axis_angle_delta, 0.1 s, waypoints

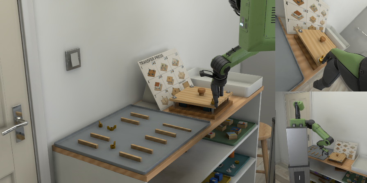R 113 -374 102, -1 9 -100, -20 -98 -9, 43, tips 15 8 125, 14 89 125, 6 44 74, -10 41 66. Base. Camera 630 1409 766, -8 -95 -31, -100 9 -2

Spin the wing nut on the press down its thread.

position: 2.3 -1.3 0.0; rotation: -0.40 -0.77 0.50 2.5; gripper: 4.1; thumb: 0.0 0.1 0.0; index: 0.2 -0.8 0.1; middle: 0.0 0.0 -0.1; ring: 0.0 0.0 -0.1
base: 0.0 0.0 0.0
